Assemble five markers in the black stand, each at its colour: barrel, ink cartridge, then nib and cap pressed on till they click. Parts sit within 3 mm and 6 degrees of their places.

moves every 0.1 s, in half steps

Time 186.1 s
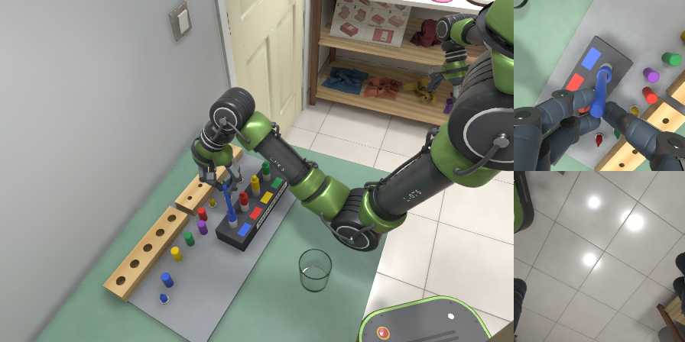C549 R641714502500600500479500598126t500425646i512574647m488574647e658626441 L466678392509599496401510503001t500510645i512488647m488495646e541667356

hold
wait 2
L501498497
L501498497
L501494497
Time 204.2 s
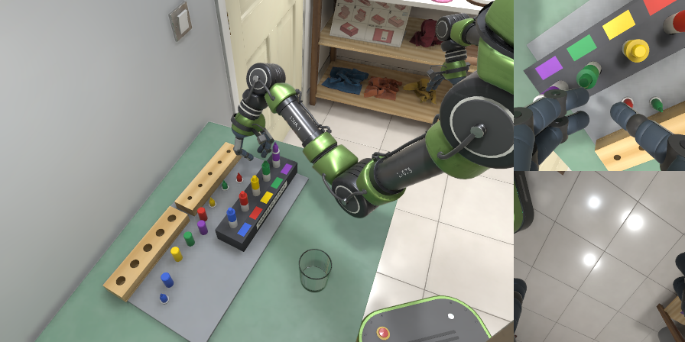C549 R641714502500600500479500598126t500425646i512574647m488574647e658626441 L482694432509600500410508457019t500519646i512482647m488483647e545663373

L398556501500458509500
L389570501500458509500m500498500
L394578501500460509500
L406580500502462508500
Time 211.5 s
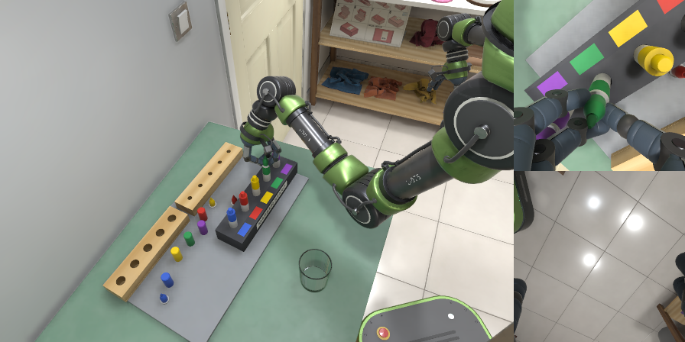C549 R641713501500600500479500598126t500425646i512574647m488574647e658625441 L489701431510600500405509469000t500508642i512484646m488503641e549666369

L502500499t500504501i500502499m500485504
L504498498t500514503i500494501m500478505
L503496496t500516503i500492501
L504490496t500515503i500492501m500486502
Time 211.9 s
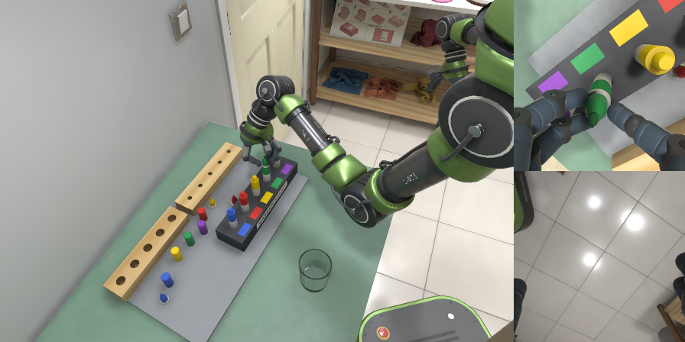C549 R640714502500600499479501598126t500425646i512574647m488574647e658626441 L489701431510599499405510469019t500519645i512481646m488485646e549666369

L503476496t500507501
L501460497t500501500i500499500
L496440496500498500500
L486428494500492500500t500496500i500504500m500502500
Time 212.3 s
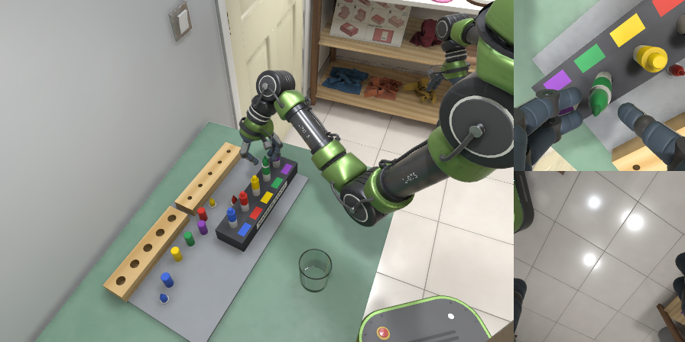C549 R641714502500600500479500598126t500425646i512574647m488574647e658626441 L489696431510599500405510469030t500525645i512477647m488478646e548666370

L462444486499482503500t500497499i500502499
L435474477500470504500t500490497i500508498m500508498
L412512466501464506500t500498500i500502500m500501500
L399538463501464506500t500492498i500506499m500506499
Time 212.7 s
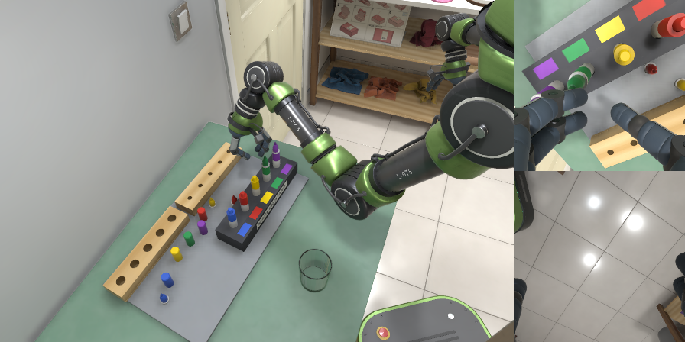C549 R641714502500600500479500598126t500425646i512574647m488574647e658626441 L480690428508600501410508457018t500518644i512482645m488483645e543663372

L394556461498466505500t500503502i500498501m500498501
L395566463498468505500t500502501i500499501
L399574463499468507500
L402578464501470506500
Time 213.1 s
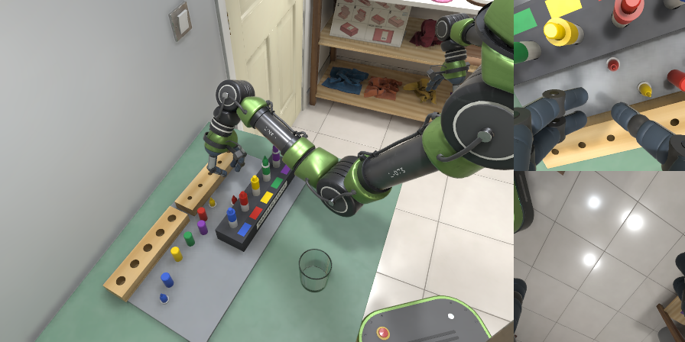C549 R640714502500600500479500598126t500425646i512574647m488574647e658626441 L463700423506600501420506441021t500519645i512481646m488482646e535660373

L414576467501472506500
L426568472501476506500
L446554477500482504500
L463538485
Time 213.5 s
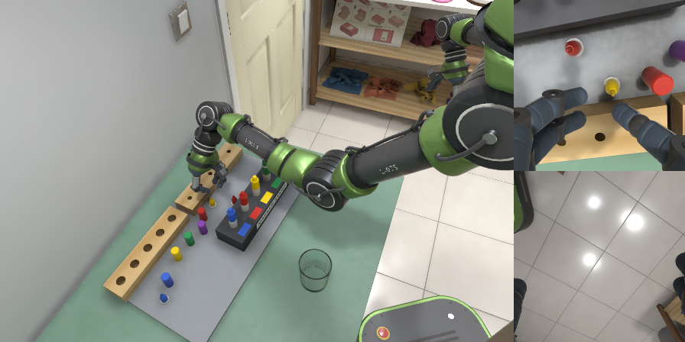C549 R640714502500600500479500598126t500425646i512574647m488574647e658626441 L450712418503600502429504430021t500520645i512481647m488481646e528656374

L479522490501494502500
hold
hold
hold
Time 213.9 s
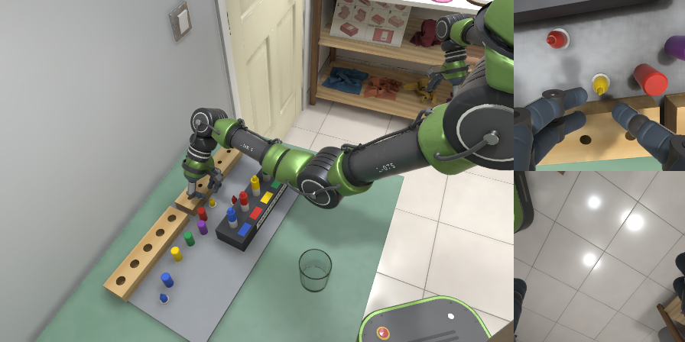C549 R640714502500600500479500598126t500425646i512574647m488574647e658626441 L447715417503600502431504428021t500520645i512481647m488481646e526654374

hold
L504516498
L504536500
L504550500
L502554499
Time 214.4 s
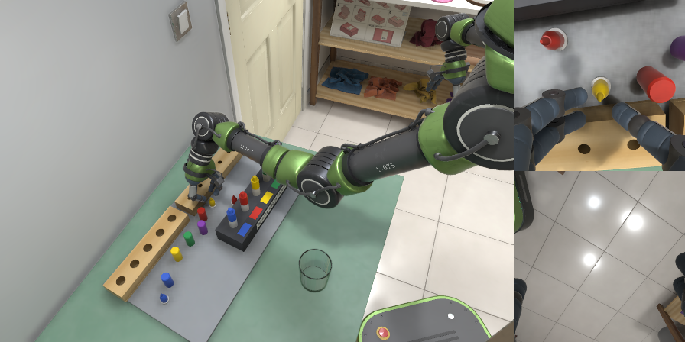C549 R640714502500600500479500598126t500425646i512574647m488574647e658626441 L447720417503600502431503428021t500520645i512481647m488481646e525654375

L502546499
L504536498t500497500i500504500m500504500
L504522498t500496500i500505500
Lt500496500i500505500m500505500
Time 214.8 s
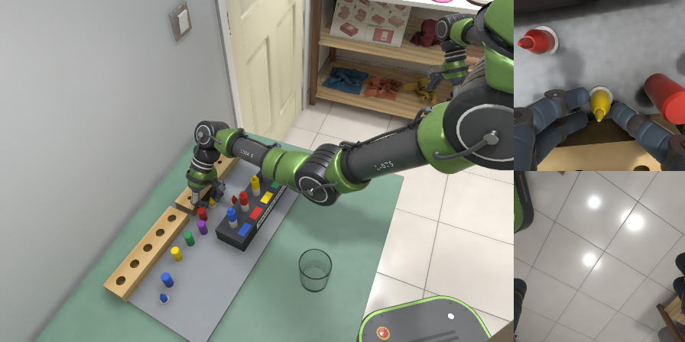C549 R640714502500600500479500598126t500425646i512574647m488574647e658626441 L447727417503600502431504428017t500518645i512484647m488484646e524653375

L501504497t500496500i500505500m500505500
Lt500496500i500505500m500505500
Lt500501500i500501500m500505500
L504496498i500500499m500505500
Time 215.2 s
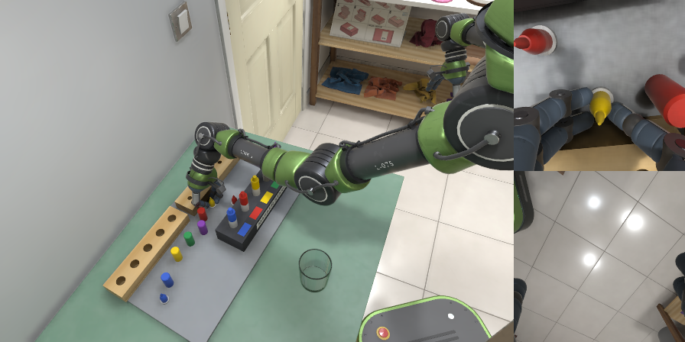C549 R641714502500600500479500598126t500425646i512574647m488574647e658626441 L447728417503600502431503428011t500515646i512486647m488489647e524653376

L504486498m500505500
L504472498m500505500
L508446498500504500500t500498500i500502500m500501500
L515424499500508500500t500495499i500505499m500502499
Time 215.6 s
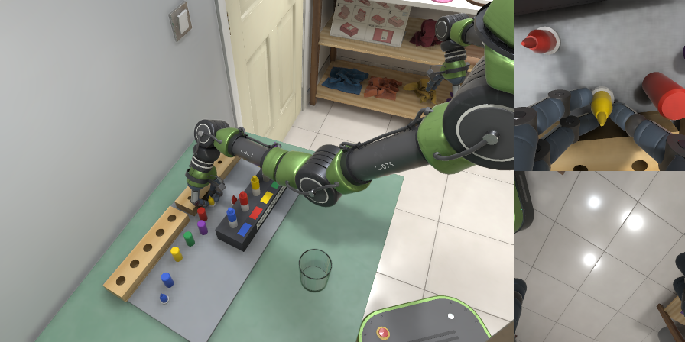C549 R640714502500600500479500598126t500425646i512574647m488574647e658626441 L447724417502600502430503428010t500517645i512486647m488494647e525654375

L533402499499516498500t500491497i500508498m500504498
L549390500500522496500m500504498
L570390501499528494500i500508497m500504498
L585396500500530491500
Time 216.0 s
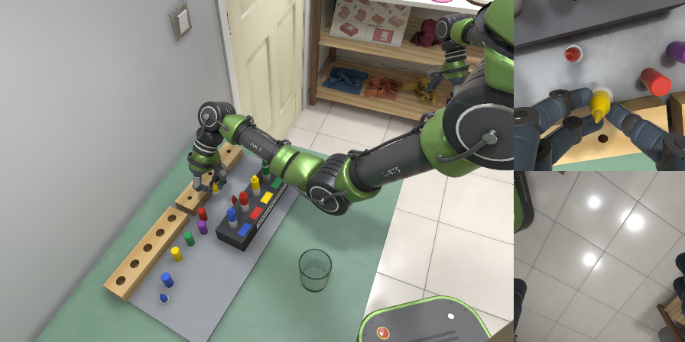C549 R640714502500600500479500598126t500425646i512574647m488574647e658626441 L453708417504600502423504436004t500513644i512486647m488497645e531658372

L601410501498534492500t500494498i500510496m500502499
L610424501500534491500
L610446501500534491500
L601464501500532491500
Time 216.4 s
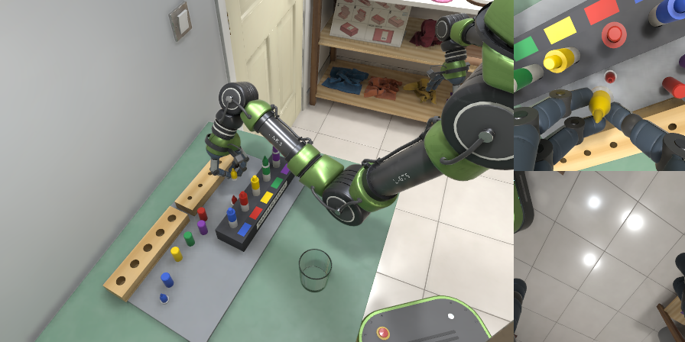C549 R640714502500600500479500598126t500425646i512574647m488574647e658626441 L470695418508600501413508451003t500513644i512486647m488499644e540664368

L580484500499526494500
L558496500500518496500
L533500499
L517500498499504498500
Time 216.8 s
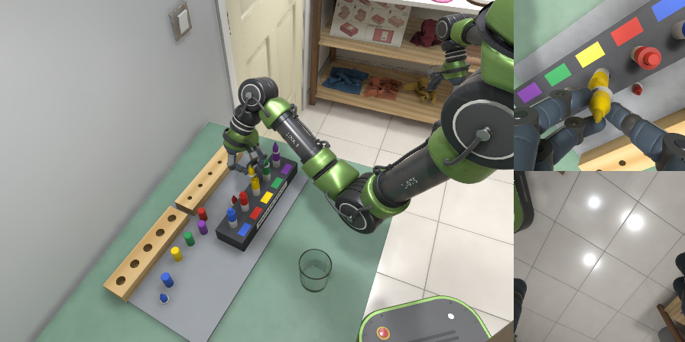C549 R641714502500600500479500598126t500425646i512574647m488574647e658626441 L481693418511599499408510462003t500513644i512486647m488499644e546667366

hold
hold
hold
L502500499
L502504499501500502500
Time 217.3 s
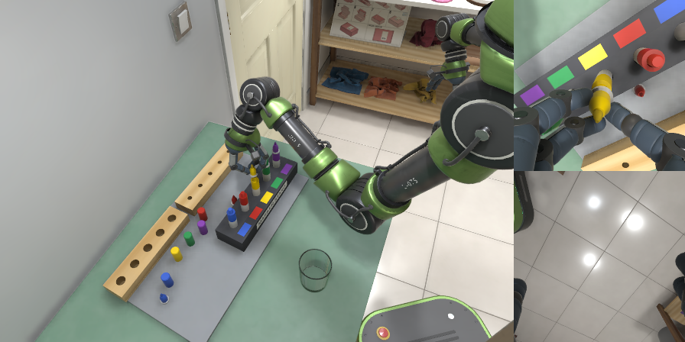C549 R640714502500600500479500598126t500425646i512574647m488574647e658626441 L481694418512599499408510463003t500513644i512486647m488499644e546667366

L504508500500500504500
L505510502
L505510502501500506500
L504512500
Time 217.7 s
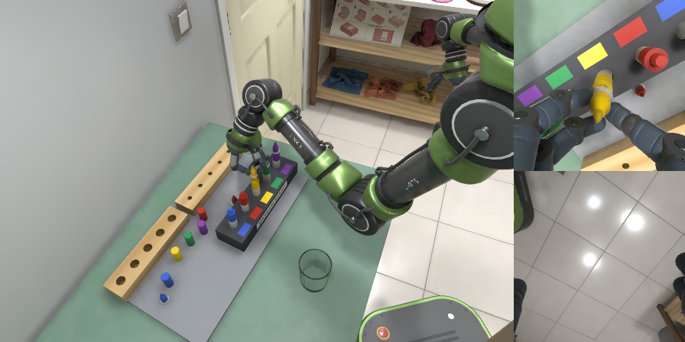C549 R640714502500600500479500598126t500425646i512574647m488574647e658626441 L481695419509600499408508463003t500513644i512486647m488499644e547667365

L504512498
L502512499i500511496
L502510499
hold
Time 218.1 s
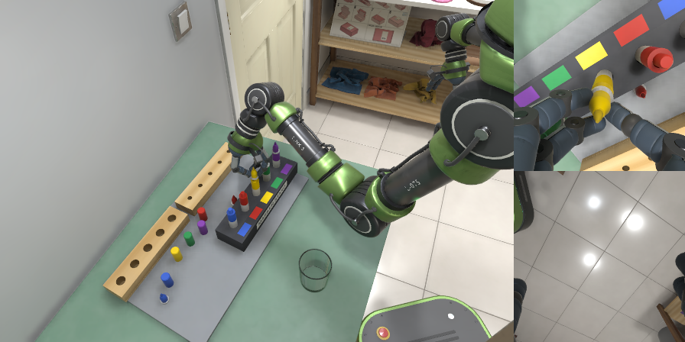C549 R641714502500600500479500598126t500425646i512574647m488574647e658626441 L482697419508600499408507463003t500513644i512486647m488499644e548668364

hold
hold
hold
L501510497t500492497i500513495m500502499
L501520497t500486494i500518492m500507497
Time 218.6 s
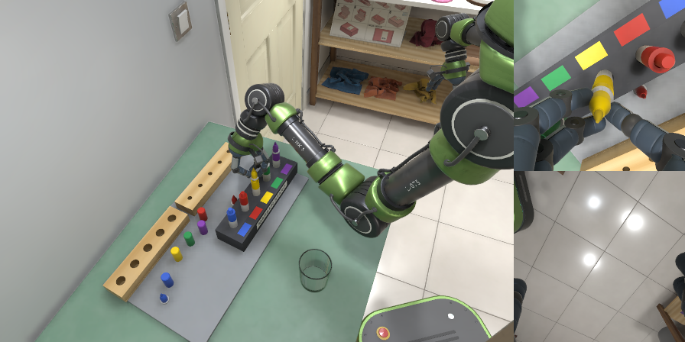C549 R641714502500600500479500598126t500425646i512574647m488574647e658626441 L482698419508600499408507463003t500513644i512487647m488499644e548668364

L503528496t500482492i500521490m500509495
L503530496m500508496
L503532496i500522490
L504538496t500485493
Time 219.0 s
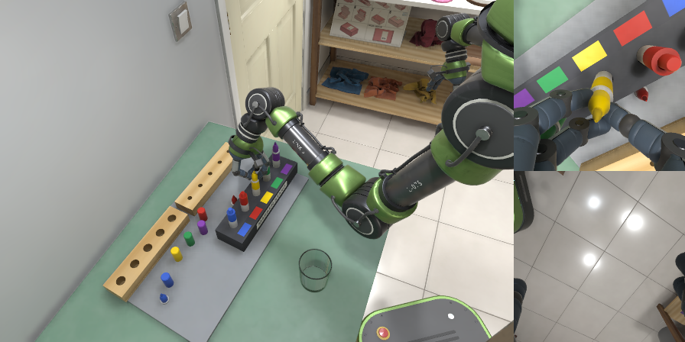C549 R641714501500600500479500598126t500425646i512574647m488574647e658626441 L482701419508600499407507463000t500511643i512487646m488504642e549668364

L504538496t500483491i500518493
hold
hold
hold
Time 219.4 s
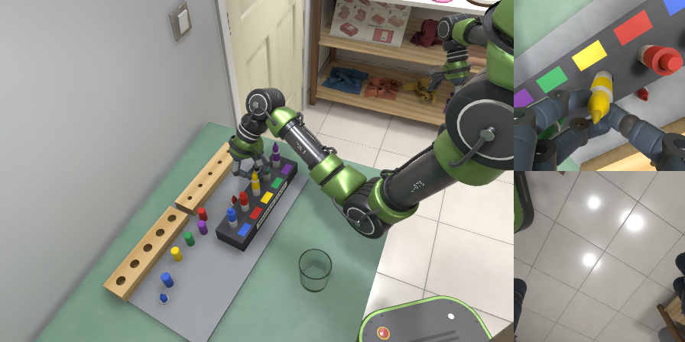C549 R641713501500600500479500598126t500425646i512574647m488574647e658625441 L482701419507600500407507463000t500510642i512486645m488504642e549668364

hold
L504518496t500484493i500517495
L503504496t500490496i500513497m500498500
L501500497t500503501i500501500m500486503
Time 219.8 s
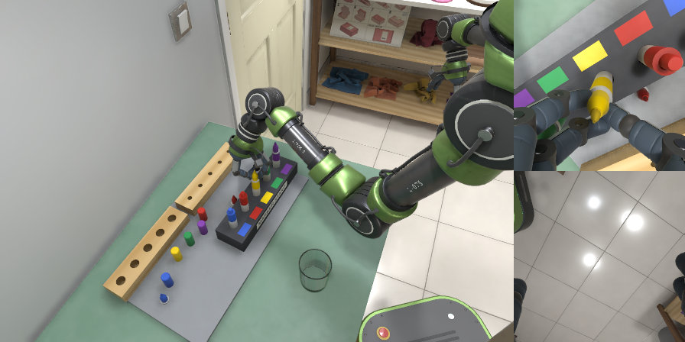C549 R641714501500600500479500598126t500425646i512574647m488574647e658626441 L482701419508600499408507463000t500510643i512486645m488502642e548668364

L501498497t500512503i500492502m500476505
L503496496t500514503i500491501m500478504
L503490496t500514503i500489502m500485503
L503474496t500507501i500494501m500493501
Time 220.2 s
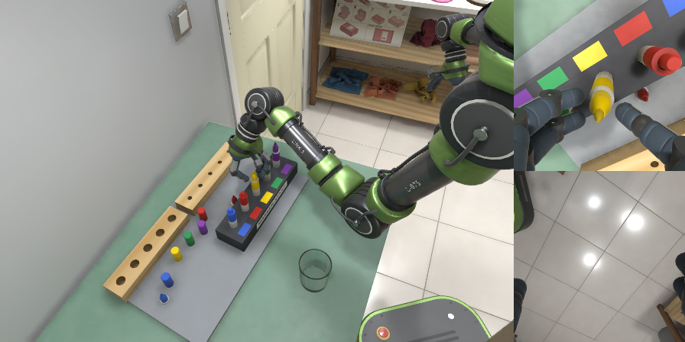C549 R640714502500600500479500598126t500425646i512574647m488574647e658626441 L482700419508600499408507463028t500524646i512478647m488480647e549668364

L500456496t500501500i500498500
L490438485500502500500i500501500
L477428467500504500500t500495500i500504500m500502500
L454442438501506502500t500495499i500504499m500505499
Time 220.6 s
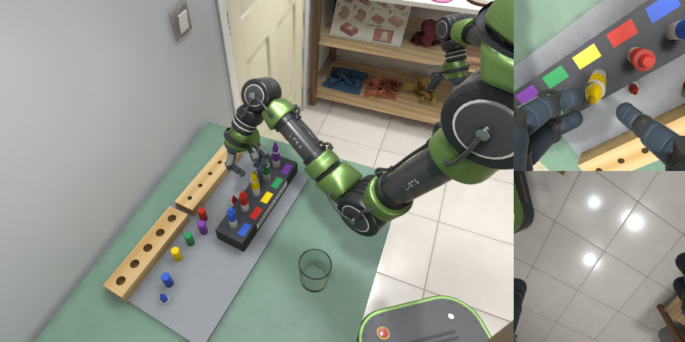C549 R641714502500600500479500598126t500425646i512574647m488574647e658626441 L479691416508600499407507464027t500523646i512478647m488479647e547667365

L434468412501510502500t500497500i500503500m500502500
L419494395501510502500t500494498i500505499m500506499
L415510386501510502500t500500501i500501500m500499500
L413520387502508504500t500501500m500499500
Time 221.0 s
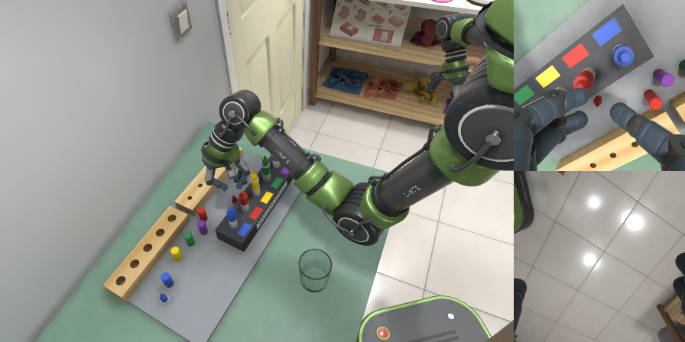C549 R640714502500600500479500598126t500425646i512574647m488574647e658626441 L466690400508600500405507469019t500519645i512482646m488482646e543667360

L413526387500508504500t500502501
L414530389500508504500
L415534388
L415536388502506504500
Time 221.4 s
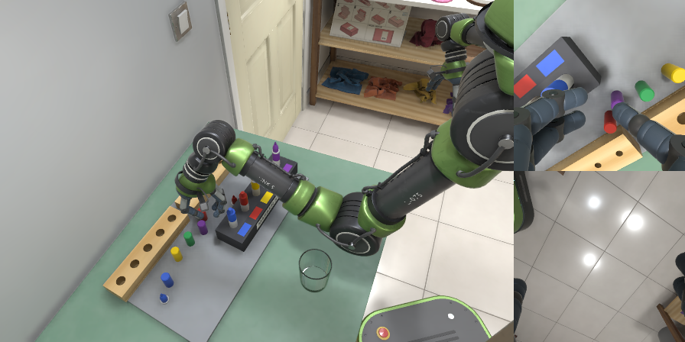C549 R640714502500600500479500598126t500425646i512574647m488574647e658626441 L452695382506600499404506473022t500520646i512481646m488481647e540667354

L415540388502506504500
L416542390502508504500
L416546390500508504500
L417548391500508504500
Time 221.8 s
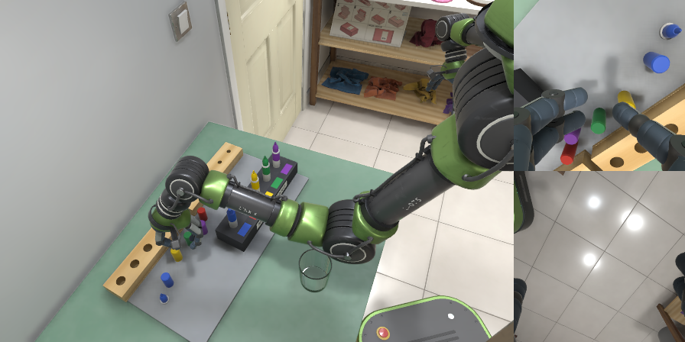C549 R640714502500600500479500598126t500425646i512574647m488574647e658626441 L438702364505600500403505477022t500520646i512481646m488481647e534666348

L419552395500508504500
L427554402502508504500
L435552414502508504500
L451546433
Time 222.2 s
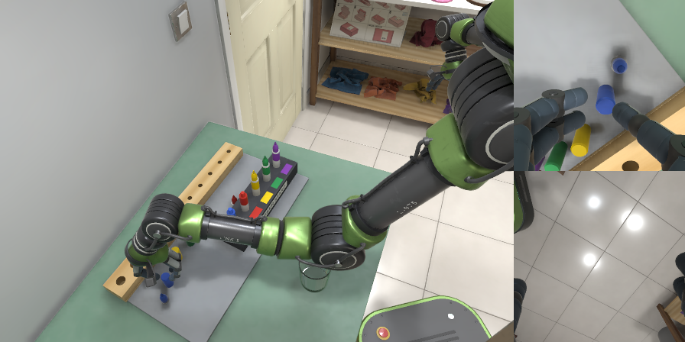C549 R640714502500600500479500598126t500425646i512574647m488574647e658626441 L425711349504600501402504482022t500520646i512481646m488481647e527663344

L467536452
L482522473499502503500
L493510486
hold
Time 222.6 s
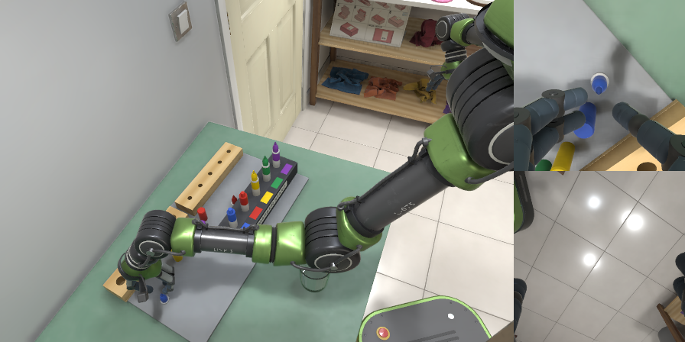C549 R640714502500600500479500598126t500425646i512574647m488574647e658626441 L422715345503600500402503483022t500520646i512481646m488481647e524661342

hold
hold
L504518498
L506536499
L506552499
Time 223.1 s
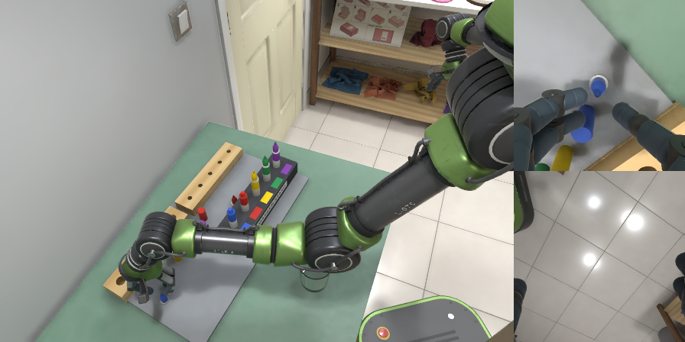C549 R640714502500600500479500598126t500425646i512574647m488574647e658626441 L422718344503600500402503483022t500520646i512481646m488481647e524661342

L504554500
L504548500
L502536499t500495500i500503500m500504500
L502522499i500504500m500505500
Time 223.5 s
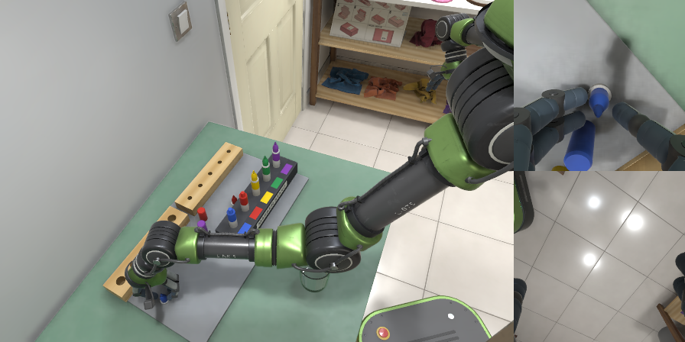C549 R640714502500600500479500598126t500425646i512574647m488574647e658626441 L422726345503600500402503483021t500519646i512482646m488481647e524661342

Lt500495500
L504504498t500495500i500504500m500505500
L502502499t500495500i500504500m500505500
Lt500499500i500499500m500505500
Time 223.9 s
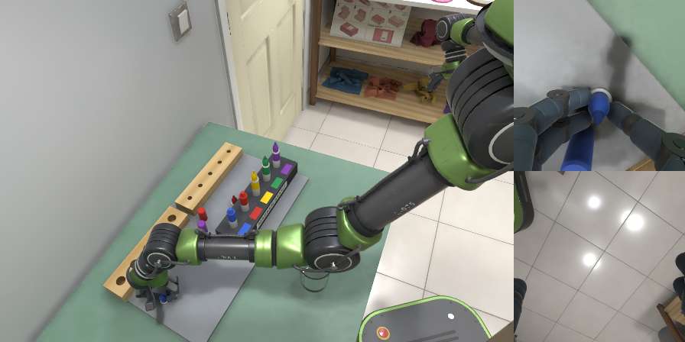C549 R640714502500600500479500598126t500425646i512574647m488574647e658626441 L422728345503600500402503483011t500514646i512485647m488487647e524661342

L504498498m500505500
L505488497t500501499m500505500
L509472496m500505500
L521446496t500498500i500501500m500501500
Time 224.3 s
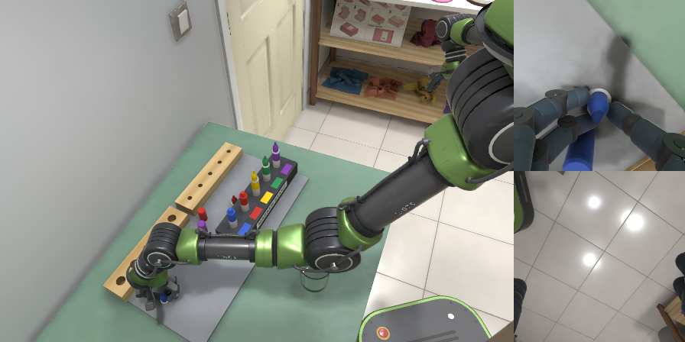C549 R640714502500600500479500598126t500425646i512574647m488574647e658626441 L423726344503600500402503483009t500515645i512483647m488493647e524662342

L536426500t500494498i500503499m500502498
L555412517499500498500t500491497i500506498m500503498
L567404536498500496500t500491496i500508497m500505497
L576408558499500494500t500493497
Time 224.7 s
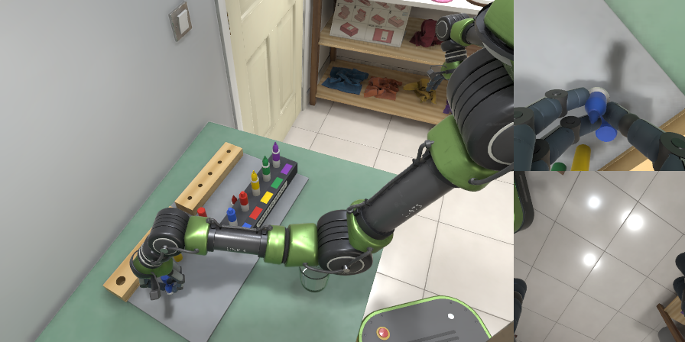C549 R641714501500600500479500598126t500425646i512574647m488574647e658626441 L430714347503600500402503483004t500511644i512483647m488496645e531665342

L579418575499500494500t500494498i500509497
L581428587499500494500m500501500
L583438595497500495500
L582446602497500495500
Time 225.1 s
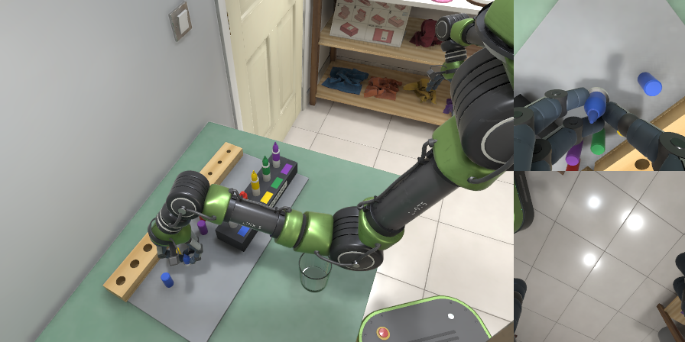C549 R640714502500600500479500598126t500425646i512574647m488574647e658626441 L442701360506600499402505483002t500510644i512483647m488498644e538668346

L581452605497500495500
L580460608499500494500
L580468608499500494500
L575476601499500494500
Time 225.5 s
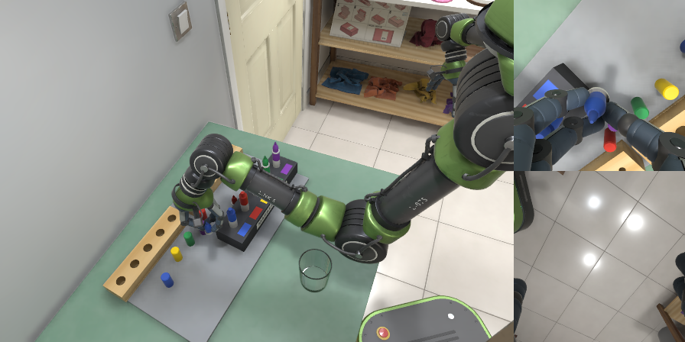C549 R640714502500600500479500598126t500425646i512574647m488574647e658626441 L455695377508600497402508483002t500510644i512483647m488498644e542669351

L569484591
L555492571498500496500
L540500549
L525502528
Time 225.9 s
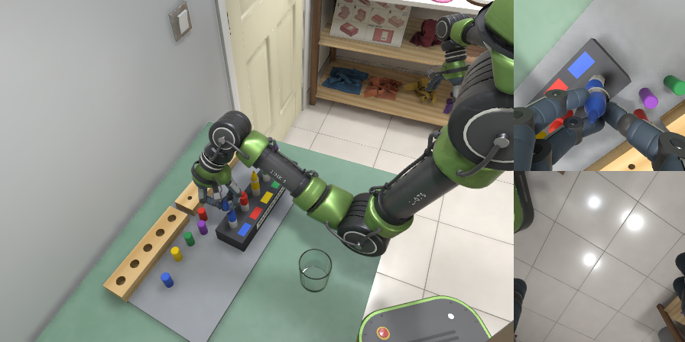C549 R640714502500600500479500598126t500425646i512574647m488574647e658626441 L464693390510599496402509483002t500510644i512483647m488498644e545669354

L512502512501500497500i500510497
hold
hold
hold
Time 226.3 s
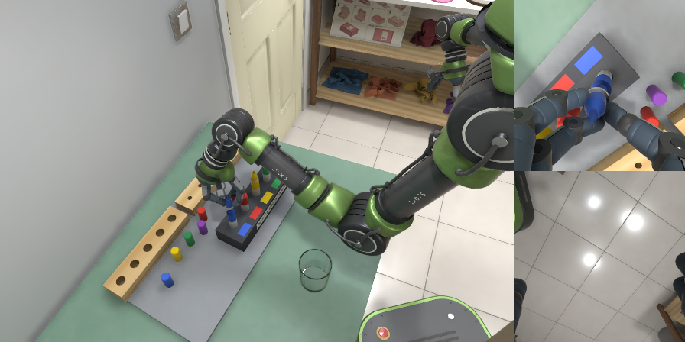C549 R640714502500600500479500598126t500425646i512574647m488574647e658626441 L466694392511599496402511483002t500510644i512483647m488498644e545669355

L502500499
L502504499499500503500
L502508499498500505500
L502512499498500505500
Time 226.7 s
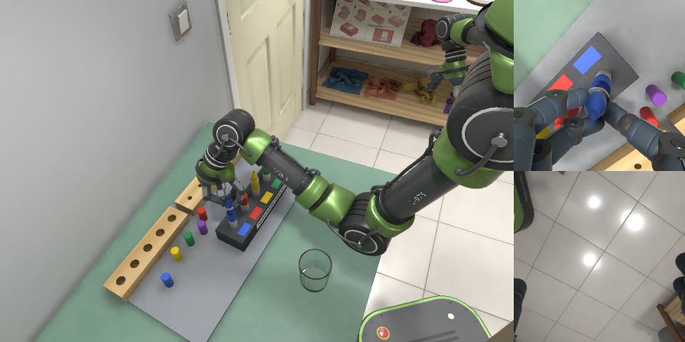C549 R640714502500600500479500598126t500425646i512574647m488574647e658626441 L466695392510599496402509483002t500510644i512483647m488498644e545669355

L502512499498500505500
L502512499
L502512499
L504510498
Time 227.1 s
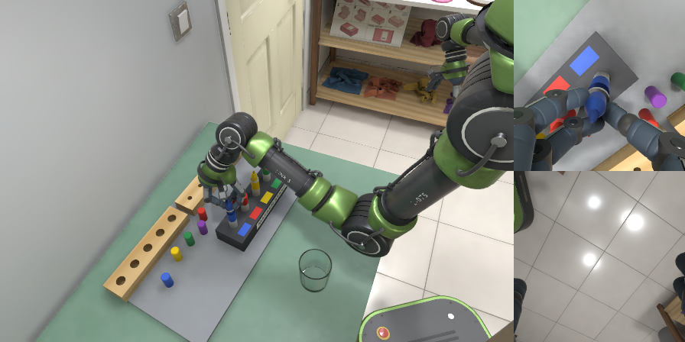C549 R640714502500600500479500598126t500425646i512574647m488574647e658626441 L465697392508600495402507482002t500510644i512483647m488498644e547670354

hold
Lt500495498i500511496
hold
hold
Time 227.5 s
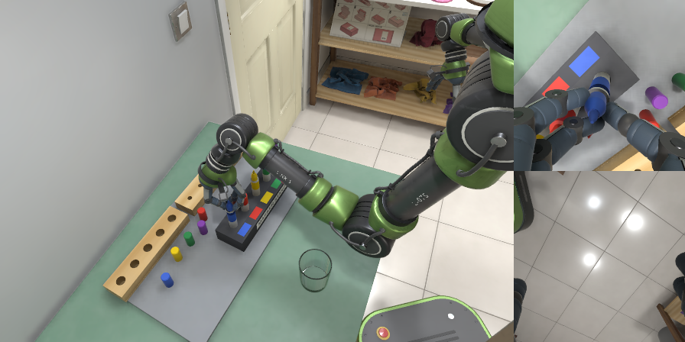C549 R640714502500600500479500598126t500425646i512574647m488574647e658626441 L466698392508600495402507483002t500510644i512483647m488498644e547670354

L501510497t500493497i500512495m500502499
L501522497t500486494i500518493m500507497
L501530497t500483491i500520491m500510495
L504530498
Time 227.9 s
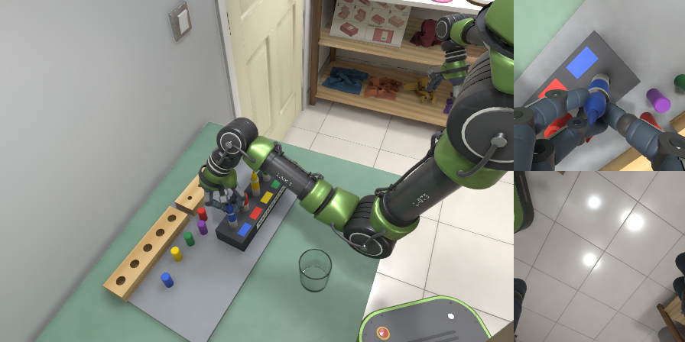C549 R641714502500600500479500598126t500425646i512574647m488574647e658626441 L465701392508600495402507483000t500509644i512483646m488502643e548670353

L505530497i500521491
L505536497t500485493
Lt500483491i500518494
hold
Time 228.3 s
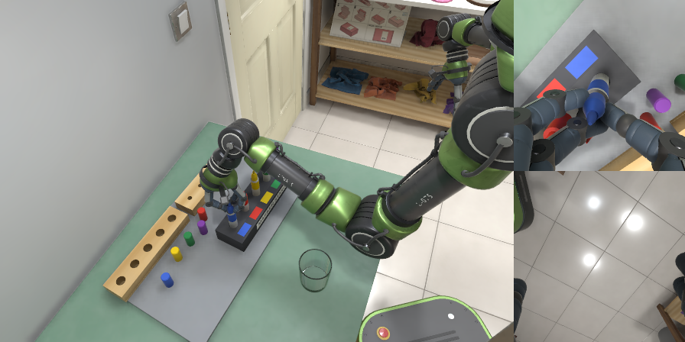C549 R641714501500600500479500598126t500425646i512574647m488574647e658626441 L465701392507600495402506483000t500508643i512483645m488502642e548670353

L504534496
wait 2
L503518496t500486494i500517496m500504498
L503504496t500498499i500508499m500493501
L502500499t500511502i500498501m500482503
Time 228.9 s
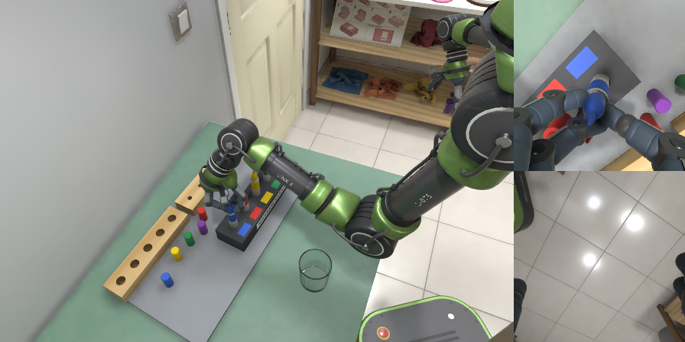C549 R641714501500600500479500598126t500425646i512574647m488574647e658626441 L465701392508600495402507483000t500508643i512483645m488500643e548670354

L502498499t500516503i500495501
L504496498t500516503i500494502m500482504
L503488496t500512502i500494502m500489502
L503472496t500504501i500498501m500493501
